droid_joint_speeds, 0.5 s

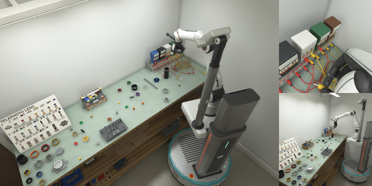R joints -7 19 93 -30 56 55, 703 75 1026, -1 35 -93, 63 -72 -28, 0, tips 25 53 154, 27 79 157, 9 64 89, -15 61 79, -31 59 72. Torso joints 515. Base. Camera -741 688 2110, 69 -11 -72, -23 -97 -7

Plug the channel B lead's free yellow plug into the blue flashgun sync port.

[-0.38, 0.25, 0.05, -0.43, -0.11, 1.38, 1.00, 0.000, 0.000, 0.000, 0.000, 0.000, 0.000, 0.000, 0.000, 0.000, 0.000, 0.000, 0.000, 0.000, 0.000, 0.000, 0.000, 0.000, 0.000, 0.000]
